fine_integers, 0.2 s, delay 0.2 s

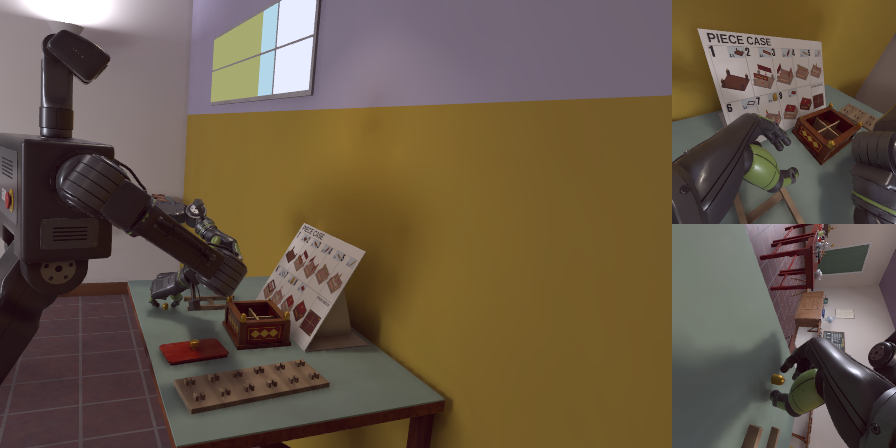R 363 181 16, 32 63 -71, -89 46 0, 18, tips 15 24 124, 15 70 126, 7 43 74, -10 40 66, -21 39 59. L 513 120 138, -38 -60 -70, -83 56 -3, 34, tips 15 -22 125, 23 -71 126, 6 -71 126, -10 -40 66, -22 -39 60. Base. Camera -259 -1228 535, 66 73 -15, 75 -66 10
36265,18107,1606,-12591,20660,5226,1768,1492,2396,12413,1512,7004,12570,664,4323,7371,-992,4011,6588,-2120,3935,5904,51303,11959,13771,11153,-21302,5064,3408,1495,-2218,12471,2340,-7139,12553,593,-7113,12573,-957,-3991,6645,-2163,-3876,5963,0,0,0

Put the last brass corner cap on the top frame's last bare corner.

36281,18078,1284,-12589,20664,5221,1279,1490,2796,12413,1511,6401,12469,660,4339,7382,-995,4017,6584,-2095,3927,5909,51308,11965,13778,11152,-21303,5067,3410,1503,-2147,12436,2296,-7130,12548,547,-7119,12568,-956,-3986,6643,-2146,-3873,5960,-3,3,6
